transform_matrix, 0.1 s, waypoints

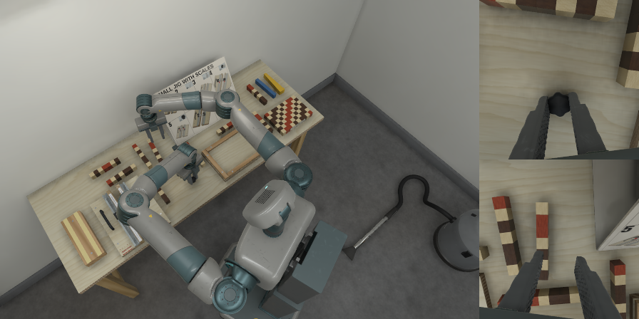R 757 -196 127, 0 0 -100, -57 -83 0, 44. L 520 -140 27, 0 0 -100, -8 -100 0, 27. Base. Camera 10 328 1472, 23 -42 -88, -85 -52 2
right matrix: 0.825 -0.565 0.004 0.757 -0.565 -0.825 -0.001 -0.196 0.004 -0.002 -1.000 0.127; gripper: 0.044
left matrix: 0.997 -0.084 0.001 0.520 -0.084 -0.997 0.001 -0.140 0.001 -0.001 -1.000 0.027; gripper: 0.027
base: 0.000 0.000 0.000

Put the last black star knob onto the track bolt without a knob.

right matrix: 0.827 -0.562 0.007 0.757 -0.562 -0.827 -0.002 -0.196 0.007 -0.002 -1.000 0.127
left matrix: 0.996 -0.084 0.002 0.524 -0.084 -0.996 0.001 -0.134 0.002 -0.001 -1.000 0.058; gripper: 0.020
base: 0.000 0.000 -0.001
